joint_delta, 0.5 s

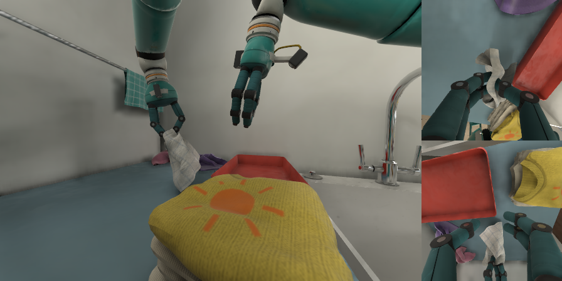R joints 104 55 -49 103 93 -101 -79, 496 -96 188, 18 14 -97, -86 50 -9, 40, tips 0 -29 146, 12 28 147, -12 28 147. L joints 140 -9 127 64 -97 -94 71, 608 90 152, 2 -22 -98, 6 -97 22, 0, tips 0 8 144, 12 -3 147, -12 -3 146. Torso joints 432. Base. Head -3 3. Camera 194 -5 156, 100 -5 -5, -5 -100 0

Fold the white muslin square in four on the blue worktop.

R499500500500500500500501t500500500i500500500m500500500 L461531506574533517385501t500473483i500523486m500521488 B500500500 E501501
